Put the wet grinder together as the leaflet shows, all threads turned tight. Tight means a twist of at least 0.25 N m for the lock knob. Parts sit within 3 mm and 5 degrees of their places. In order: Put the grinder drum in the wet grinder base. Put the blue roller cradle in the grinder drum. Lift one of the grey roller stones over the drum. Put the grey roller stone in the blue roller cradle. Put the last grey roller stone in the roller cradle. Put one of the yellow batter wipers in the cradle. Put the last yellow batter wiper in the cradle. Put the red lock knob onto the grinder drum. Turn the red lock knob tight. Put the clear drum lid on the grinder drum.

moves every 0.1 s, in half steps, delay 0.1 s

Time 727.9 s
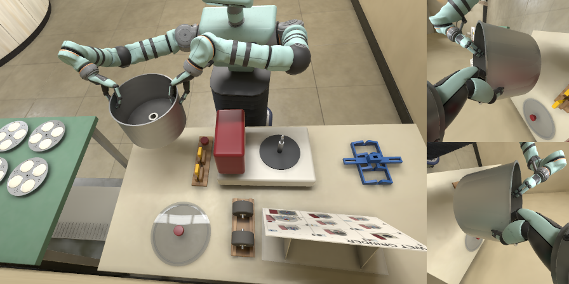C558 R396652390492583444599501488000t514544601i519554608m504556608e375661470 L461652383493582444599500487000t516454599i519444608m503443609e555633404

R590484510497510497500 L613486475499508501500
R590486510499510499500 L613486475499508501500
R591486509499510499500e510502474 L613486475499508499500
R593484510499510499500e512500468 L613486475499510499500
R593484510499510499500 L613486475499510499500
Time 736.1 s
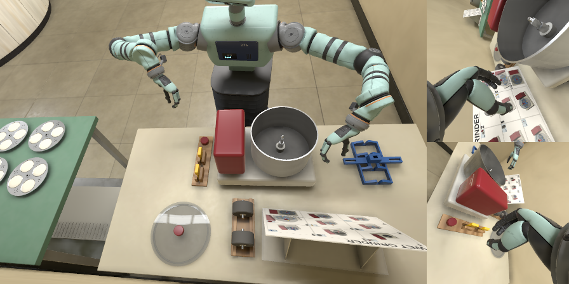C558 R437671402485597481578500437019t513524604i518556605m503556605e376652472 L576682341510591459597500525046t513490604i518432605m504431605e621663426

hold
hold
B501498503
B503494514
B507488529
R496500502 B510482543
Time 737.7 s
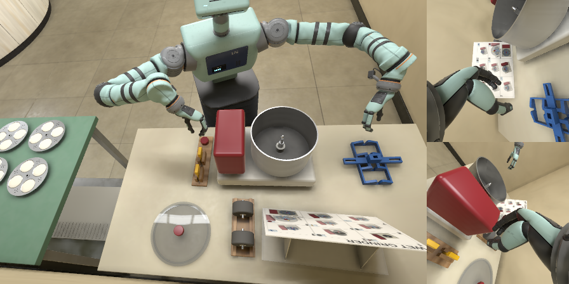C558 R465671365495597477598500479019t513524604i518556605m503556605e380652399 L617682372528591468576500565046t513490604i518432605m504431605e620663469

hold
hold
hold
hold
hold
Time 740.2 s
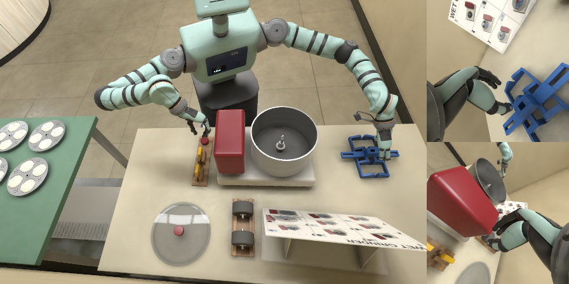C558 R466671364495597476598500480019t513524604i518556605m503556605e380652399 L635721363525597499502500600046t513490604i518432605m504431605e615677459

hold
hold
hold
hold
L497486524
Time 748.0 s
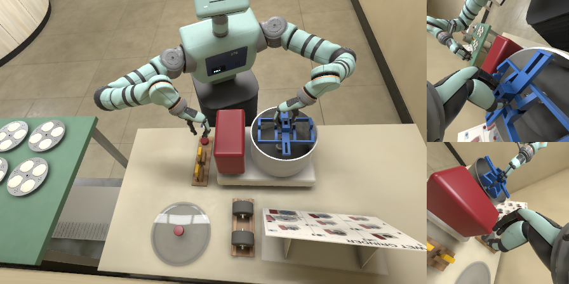C558 R466671364495597476598500480019t513524604i518556605m503556605e380652399 L542680373499597474600499494020t510478604i516446605m503445605e602667435

L499534504
L500530503
L501524501
L500518503t503477493i501516495
L500518503
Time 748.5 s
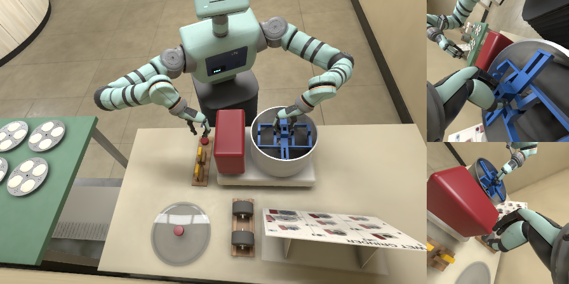C558 R466671364495597476598500480019t513524604i518556605m503556605e380652399 L542689373499597474600499494020t510478604i517446605m503445605e602673436

L500520503
L500528503
L500538503t504476492i499514495
L500540503
L502542504
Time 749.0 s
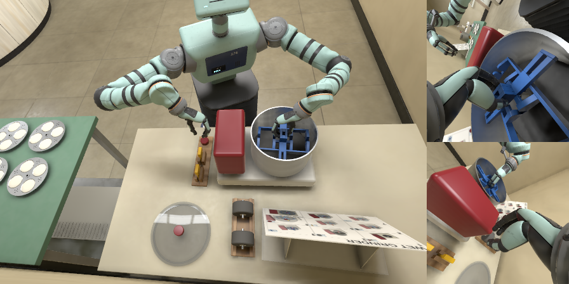C558 R466671365495597476598500480019t513524604i518556605m503556605e380652399 L541699374499597474600499494020t510479604i519446605m503445605e603678438

L501542501
L501522501
L503508503
hold
L501498501t505477492i498516494m500509496
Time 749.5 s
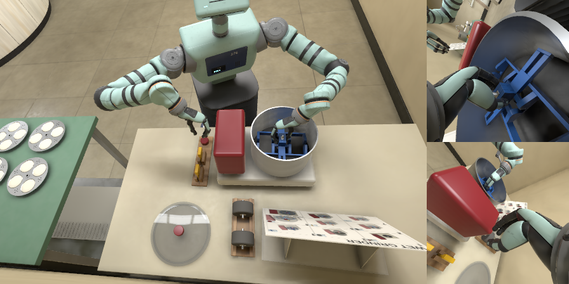C558 R466671364495597476598500480019t513524604i518556605m503556605e380652399 L541704374499597474600499494020t510478604i519446606m503444605e602682439

hold
hold
L500498503500494500500
L500498503500488500500
hold
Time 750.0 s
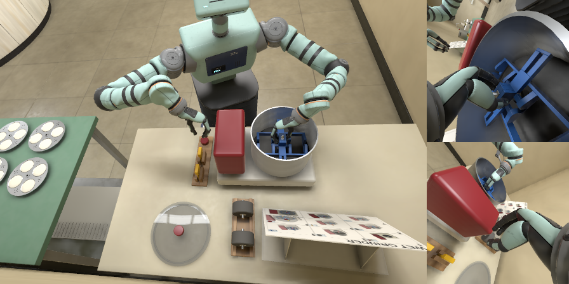C558 R466671364495597476598500480019t513524604i518556605m503556605e380652399 L541704374501597474600499499020t511478604i519446606m503445605e603682439

hold
Rt500497500i500502500m500503500 Lt504482495i499512496m501507498
Rt500491500i500508500m500508500 L501496501t501494499i499504499m500502500
Rt500486500i500513500m500513500 Lt500501500i500499500m500499500
R503498500500502500500t500483500i500517500m500515500 L501490501t500501500i500499500
R509504487506510502500t500485500i500515500m500515500 L500464503t500502500i500499500m500498500
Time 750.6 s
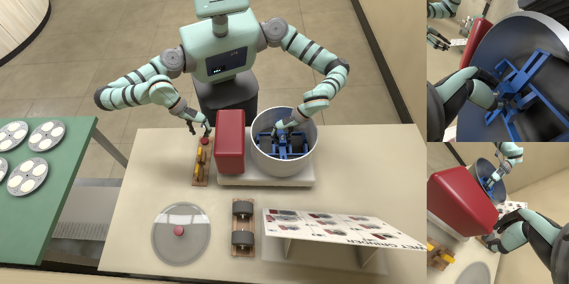C558 R466671364495597477598500479044t513511605i518568606m503568606e380652399 L542703373501597474600499499024t511480604i519443606m503443605e603682439

R518510471513520504500i500509500 L500434503t500502500i500498500
R526512462516526503500 L501414501501496501500t500505500i500493500m500495500
R529516456519530503500 L503406503501492501500t501505500i500492500m500494500
R530518452519532503500 L509414508504484501500
R530518452518532500500 L519430514507474501500i499498499
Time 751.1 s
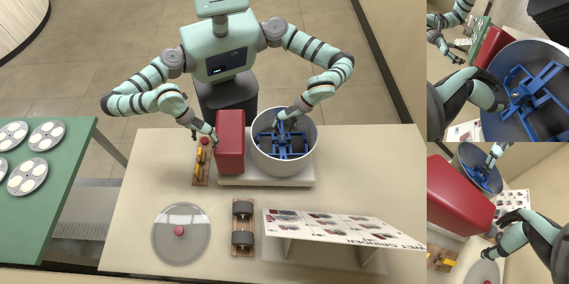C558 R471675354489599493591508459063t513502605i518577606m503578606e392654389 L542684374502597475600499504035t511484604i519437606m503438606e604667437

R530520452517532499500 L537450522507468501500t501501500
R530520452515532498500 L554466529507466501500
R531522450515534495500 L567480536507466504500
R530524449515534495500 L575488540507468504500
R530526449512534495500 L576490541509468502500
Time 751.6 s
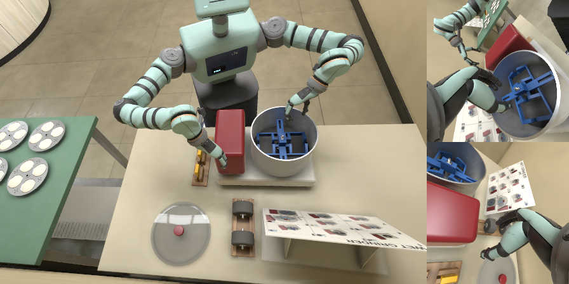C558 R481682339492598516572517433063t513501605i518577606m503578606e405656382 L558674382506599484593500537037t513486604i518436605m503436606e613659452

R528526450511534494500 L576490541507466504500
R527528449508534491500 L576490541507466504500
R527530449506536490500 L575490540507468504500
R527530449506536490500 L573490538507468504500
R527532449505536491500 L570490538507470504500
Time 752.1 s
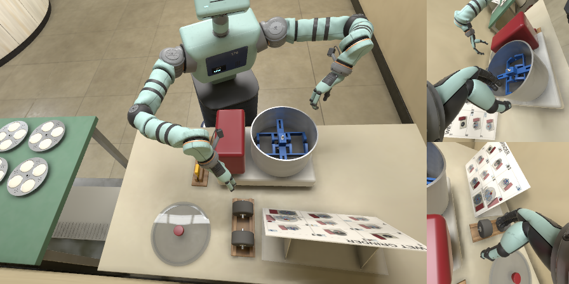C558 R489691325507596527548520415063t513501605i518577606m503578606e417659378 L580672393506600493576500565037t513486604i518436605m503436606e620653474

R524534455504536490500 L556492531504476504500
R522538460502536489500 L538492523503482503500
R515544468502534489500 L518494513
R507550480505534488500
R501556490506532487500
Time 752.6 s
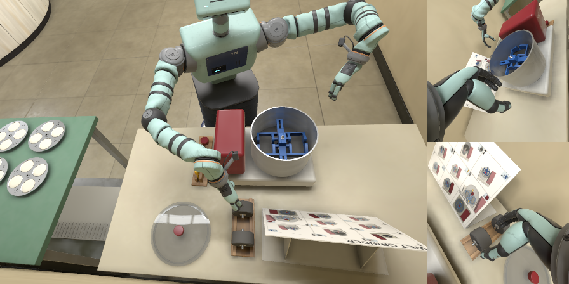C558 R495703315525593527520522405063t513502605i518577606m503578606e425665376 L589671398504600496567500575037t513486604i518436605m503436606e620648484

R499556499504530487500
R496548502502524489500
R495534503502516491500
R497516503501508496500
hold
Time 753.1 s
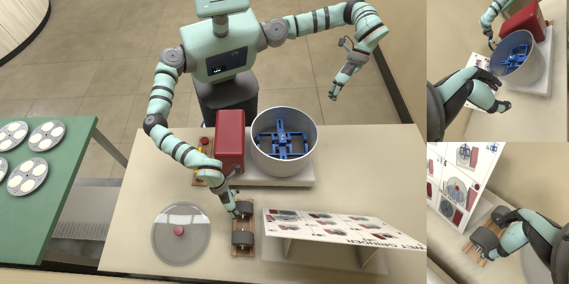C558 R496714314537590524503524403063t513502605i518577606m503578606e423672377 L589671398504600496567500575037t513486604i518436605m503436606e620648483

hold
R497498503
R497500503t500503500i500498500m500498500
R499518501t500505500i500496500m500495500
R499536501i500496500
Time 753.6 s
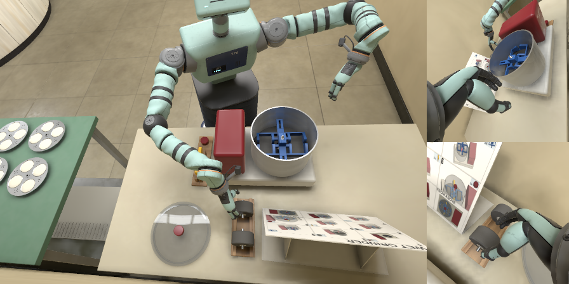C558 R496717314538590524503524403059t513504605i518575606m503576606e423673377 L589671398504600496567500574037t513486604i518436605m503436606e620648483

R497542503499498499500t500505500i500496500m500495500
R499538501t500504500i500496500m500495500
R499530501t500504500i500496500m500495500
R497520503t500504500i500496500m500495500
R497508503t500504500i500495500m500495500
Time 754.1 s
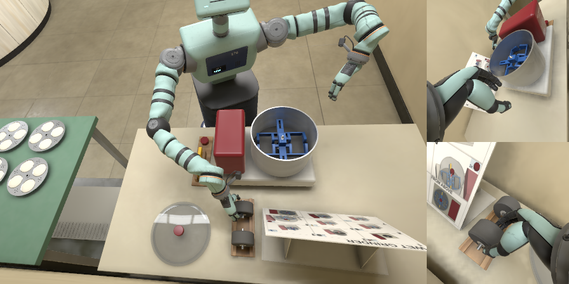C558 R496727314538589524504524403047t513510605i518569606m503569606e423678378 L589671398504600496567500574037t513486604i518436605m503436606e620649483

Rt500504500i500495500m500499500
Rt500504500i500500499
Rt501510499i500494499m500496499
Rt501521496i499487498m500491498
Rt502529492i499480496m500488497
hold
Rt503529492i500479496m500487497
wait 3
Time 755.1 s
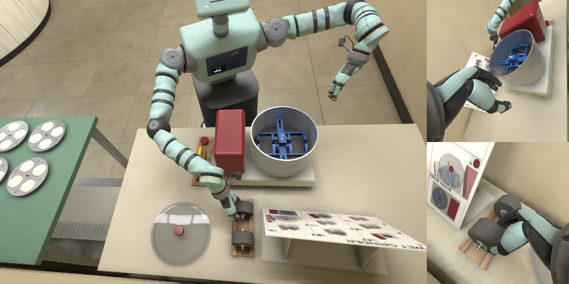C558 R496727314538590523504523403040t513514605i518566605m503566605e423678378 L589671398504600496567500574037t513486604i518436605m503436606e620649483

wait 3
R499496504
hold
hold
R499462504501494501500
R500428506502488504500
R503406508500478506500 L499496504
R508396515499468507500
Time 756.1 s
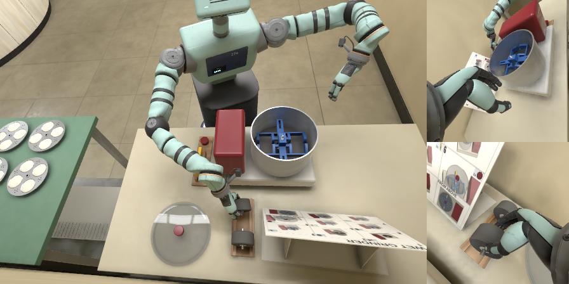C558 R497713315531591528515524404039t512514605i518564605m503566605e423673377 L589671398504600496567500574037t513486604i518436605m503436606e620648484

R513392522499464510500
R516396530499462510500
R519402539498462509500
R524406545498464509500
R526408550498464509500
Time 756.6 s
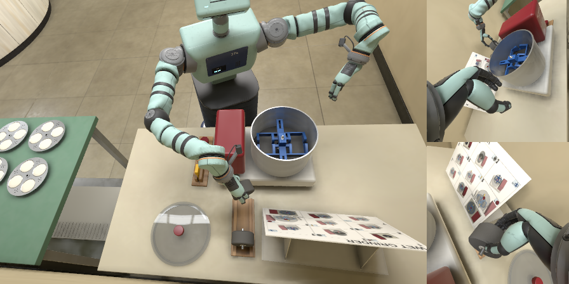C558 R501691323514593533542525413039t512514605i518564605m503566605e428660376 L589671398504600496567500574037t513486604i518436605m503436606e620648484

R527408551495462509500
R527408551495462509500
R526410552495464509500
R526418555493464507500
R529428561495462506500
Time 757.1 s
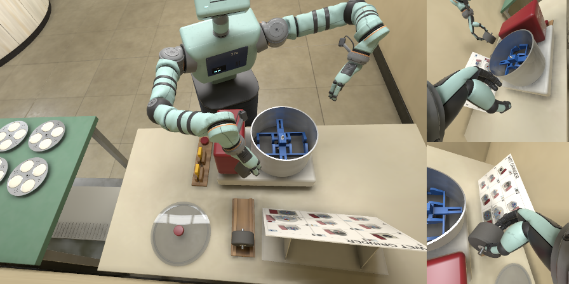C558 R508669337494596529568525431039t512514605i518564605m503566605e436648377 L589671398504600496567500574037t513486604i518436605m503436606e620648484

R531440565495462506500
R534452570495462506500
R537466576493462505500
R539478580493464505500
R539492583495464503500
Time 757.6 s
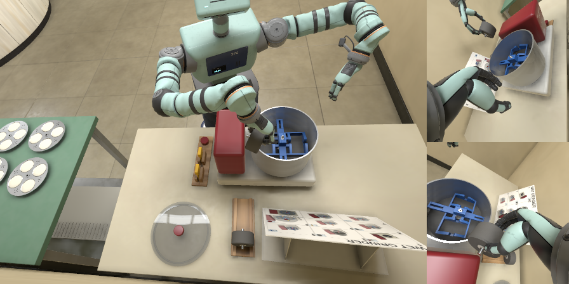C558 R518659356480596518587526458039t512514605i518564605m503566605e443642379 L589671398504600496567500574037t513486604i518436605m503436606e620648484

R537504584496462502500
R533522575496462502500
R526540558493464502500t504529491m501488497
R516564536494470500500
R505582518496476502500
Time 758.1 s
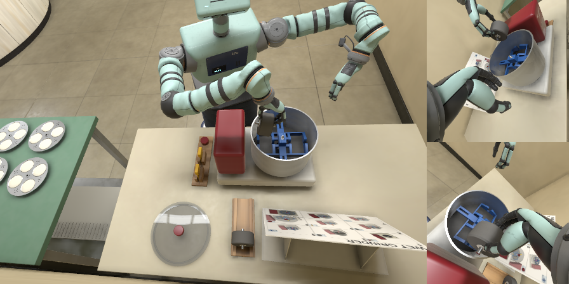C558 R527673373474597504596526489038t514514605i519565606m503565606e448649378 L589671398504600496567500574037t513486604i518436605m503436606e620649483

R499592507497486500500
R497594503
R496578504
R496552504
R497524503
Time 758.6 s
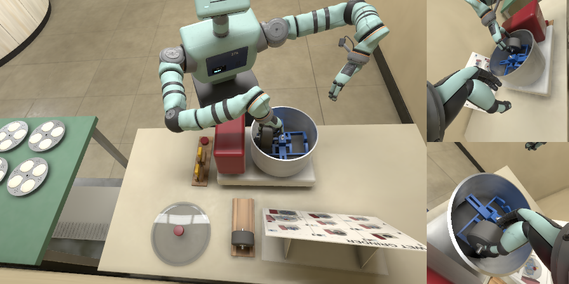C558 R527692374475597502597525493038t515515604i519565606m504565605e446665377 L589671398504600496567500574037t513486604i518436605m503436606e620648484

hold
hold
hold
R486512501498496490500
R486514504499494480500
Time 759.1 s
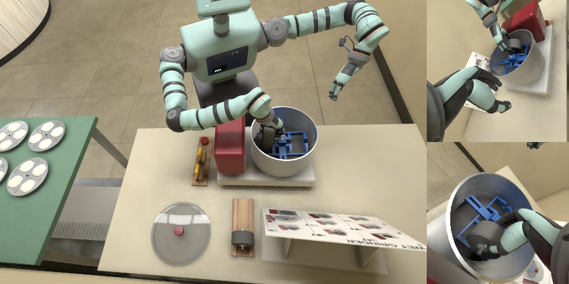C558 R528693374478598501597522495038t515516604i519566605m504566605e444667377 L589671398504600496567500575037t513486604i518436605m503436606e620649483

R486514504499494480500
R488514505499494483500
hold
R490512502500500497500
hold
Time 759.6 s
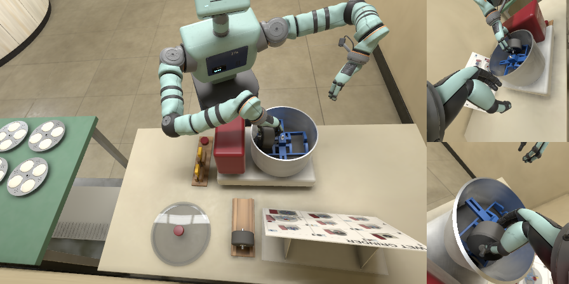C558 R527694375491600499600509498038t513516604i518567606m503567606e439673377 L589671398504600496567500574037t513486604i518436605m503436606e620649483

hold
R489522503500498494500
R488532505499496489500
R489538503501496490500
R492542503500498497500t504527492
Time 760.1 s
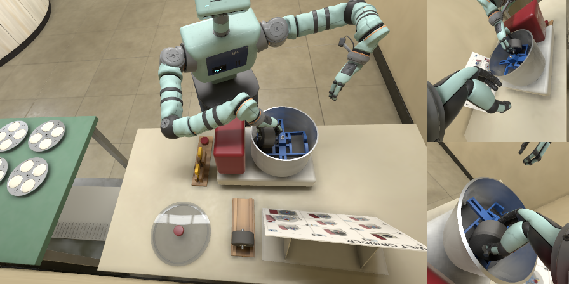C558 R527696376497600498600503500039t510516603i518567606m504569606e437677378 L589671399504600496567500574037t513486604i518436605m503436606e620649483

R496554499500498506500
R497562492503498508500t507525494
R498498493501500499500
R495496493501500496500
hold
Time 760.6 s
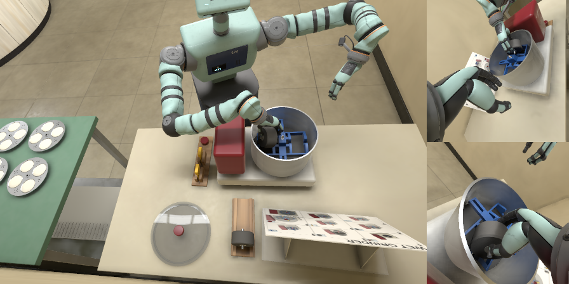C558 R528696376493600497600507501039t509516603i519566606m504568606e439676377 L589671398504600496567500575037t513486604i518436605m503436606e620649482

hold
hold
R494486500501502493500
R494462498501506490500
R492436500499510483500
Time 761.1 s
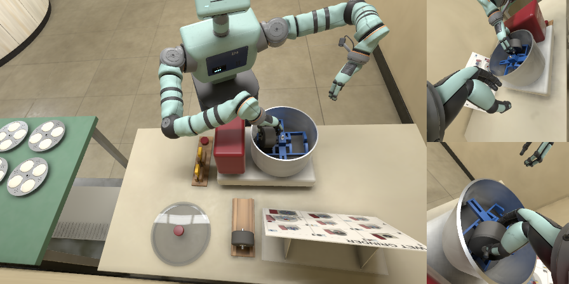C558 R528693376497600497600503499039t511514604i519565606m504566606e438675377 L589671398504600496567500574037t513486604i518436605m503436606e620649483

R489414503497512476500t504530491i499482495m500489496
R483406504499514475500
R476404503499516475500e472484499
R458416502499514475500e458492502
R438434504500512479500 L497500500
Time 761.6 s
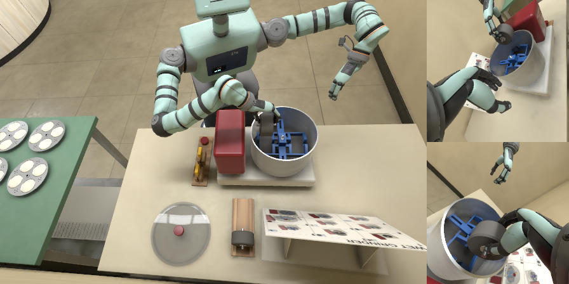C558 R521668376522597494596477485039t512513604i519564605m504566605e428669377 L589671398504600496567500574037t513486604i518436605m503436606e620648484

R417458506499508486500t502531491i499483496m500490498
R403480507500504494500
R401492509501502499500
R408498510
R421504507
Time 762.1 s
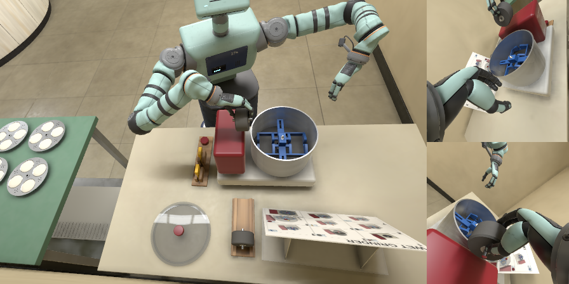C558 R499665377527596493594472482039t510513604i519564605m504566606e404670382 L589671398504600496567500574037t513486604i518436605m503436606e620648484

R439508505e448518526
R465504503e474516514
Re495506503
hold
hold
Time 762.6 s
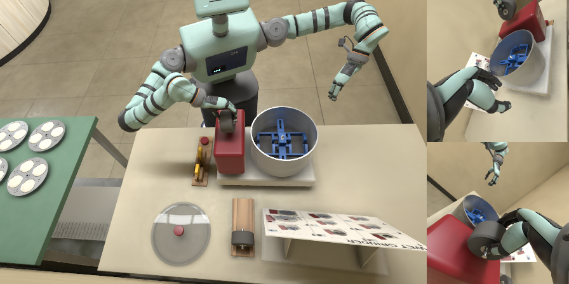C558 R491667378527596493594473482039t510513604i519564605m504566606e396672386 L589671398504600496567500574037t513486604i518436605m503436606e620648483

hold
hold
R501500501500498506500
R503504500502496513500t502531490
R503506500501498511500
R503508503500498508500
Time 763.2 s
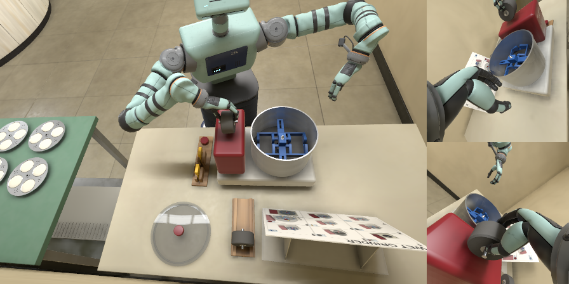C558 R491669377521598495596479483039t510514604i519564605m504566606e398670385 L589671398504600496567500574037t513486604i518436605m503436606e620648483

R499506504
R497504503
R497500503
hold
hold
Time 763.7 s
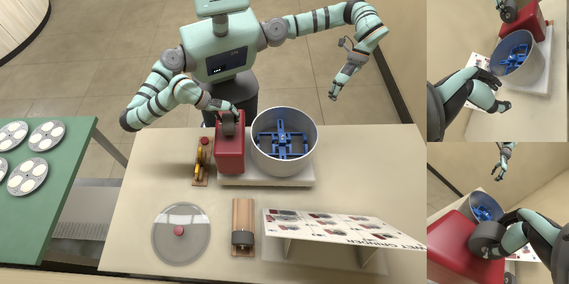C558 R491671378518598495597481484039t509514604i519564605m504567606e398670385 L589671398504600496567500574037t513486604i518436605m503436606e620648483

hold
R499502501t502516497i499491499m500494499
R499500501t500499500i500499500m500499500
R499498501i500501500m500501500
R499496501t500499500i500501500m500502500
R497492497500490500500t500499500i500502500m500502500
R497488495503482500500t500498500i500503500m500503500
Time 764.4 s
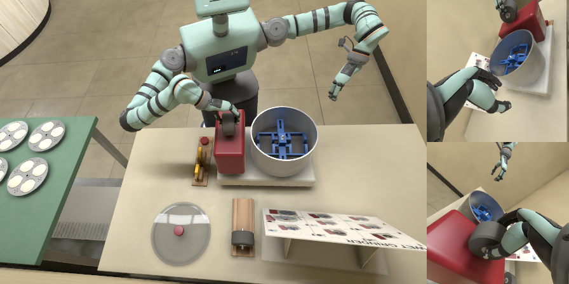C558 R491671378518598495597481485044t508511604i519566605m504569606e399671385 L589671398504600496567500574037t513486604i518436605m503436606e620649483

R498486496503482500500t502491500i500509500m500507500
R498488496503486500500t503492500m500506499
R499492499t503495500i499505500m500503499
R499496501500498500500t503499500i499500500
Rm500499500
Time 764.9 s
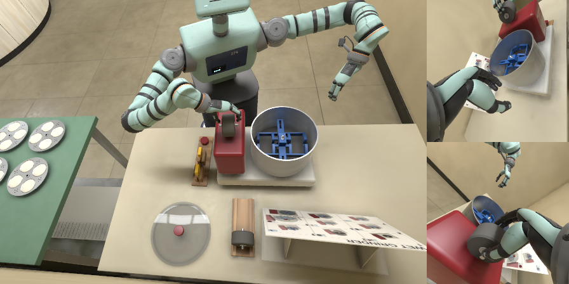C558 R491669376518598500598482496058t511504604i518575605m504575605e401671384 L589671398504600496567500574037t513486604i518436605m503436606e620648483

hold
hold
hold
R497498500
hold
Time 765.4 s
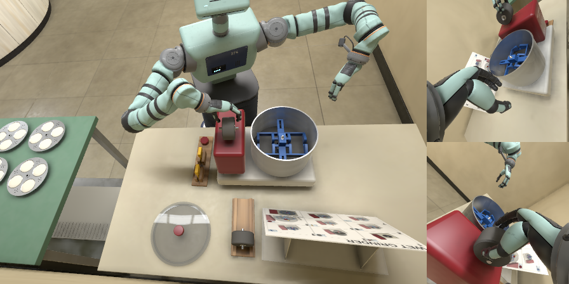C558 R491669376518598500598482497057t512504604i518574605m504574605e401671384 L589671398504600496567500574037t513486604i518436605m503436606e620648483

hold
hold
hold
hold
R499496483
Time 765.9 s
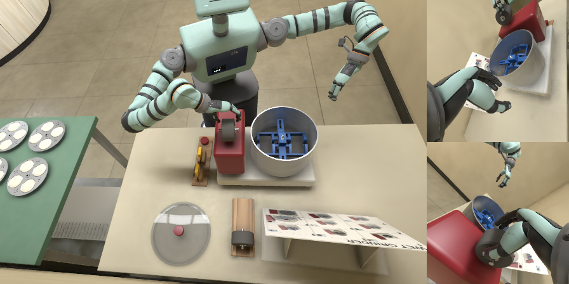C558 R491669376518598500598482497057t512504604i518574605m504574605e400671384 L589671398504600496567500574037t513486604i518436605m503436606e620648483

R498494466
R498496466500498500500
R499496475
R498496487
hold
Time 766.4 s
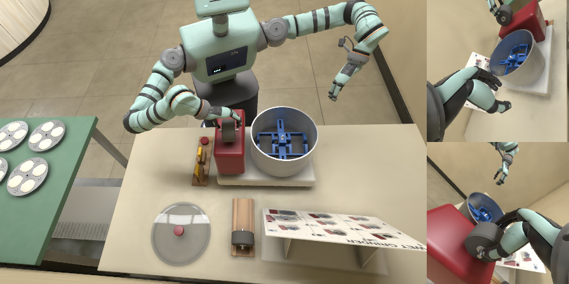C558 R491668368518598500598482498057t513504604i518574605m504574605e403671383 L589671398504600496567500574037t513486604i518436605m503436606e620648483

hold
hold
hold
hold
hold
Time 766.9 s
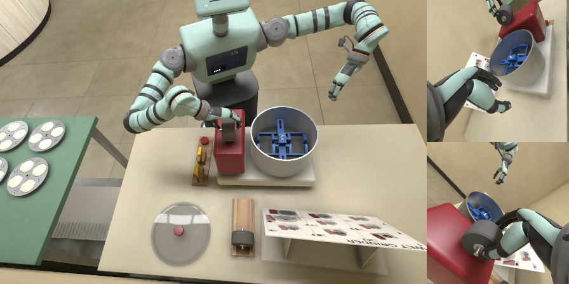C558 R491668368518598500598482498057t513504604i518574605m504574605e402671383 L589671398504600496567500574037t513486604i518436605m503436606e620648483

hold
hold
hold
hold
hold
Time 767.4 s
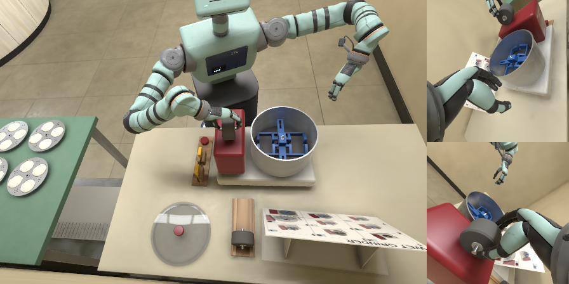C558 R491668368518598500598482498057t513504604i518574605m504574605e402671383 L589671398504600496567500574037t513486604i518436605m503436606e620648483

hold
R498500509t500504501i500498500m500498500
R498500514499500501500t500507501i500496500m500495500
Rt500506500i500496500m500495500
R499498504i500496500m500495500
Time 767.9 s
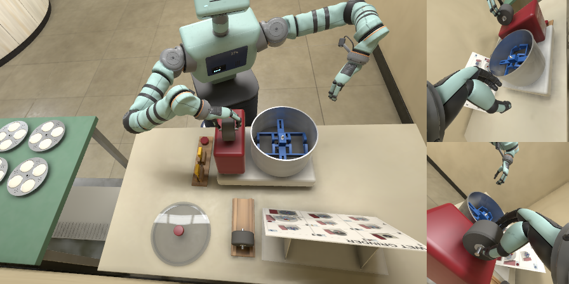C558 R491669370518598500598482498050t513508605i518571605m504571605e402671383 L589671398504600496567500574037t513486604i518436605m503436606e620648483

Rt500503500i500495500m500495500
Rt500504500i500495500m500495500
Ri500495500m500495500
Rt500499500i500499500m500499500
Rt501511499i500493499m500496499
Rt502523495i500486497m500493497
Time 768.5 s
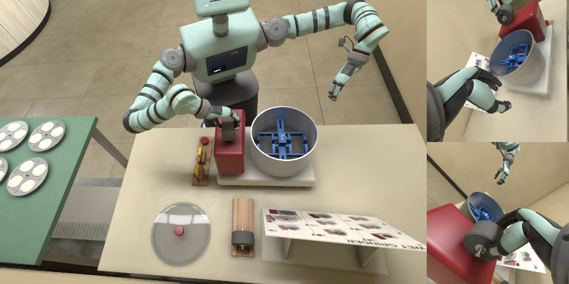C558 R491669370517598500598483498039t513513604i518565605m504565605e402671383 L589671398504600496567500574037t513486604i518436605m503436606e620648483

Rt502531492i499481496m500490497
Ri499482496m500490497
Rt502530491i499480495m500488497
Re485476505
Re468446512
Re468436515
Re471434517
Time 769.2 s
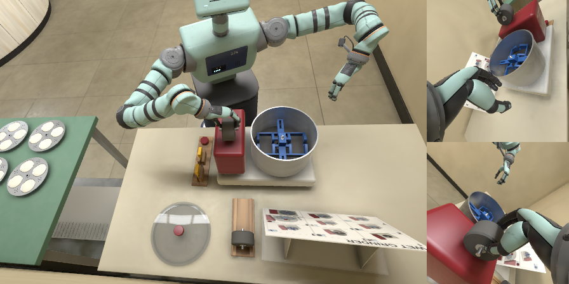C558 R491669370517599500599483498039t513514604i517565605m503565605e397661385 L589671398504600496567500574037t513486604i518436605m503436606e620649483

Re478436518
Re483438519
Re487448518
hold
hold
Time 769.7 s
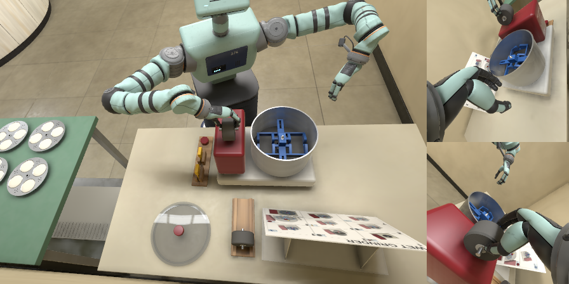C558 R491669370517598500598483498039t513514604i517565605m503565605e392646390 L589671398504600496567500575037t513486604i518436605m503436606e620648483

hold
hold
R507466504498500496500
R522440506500502492500
R556456510501502484500
R587486513499502480500e555506469
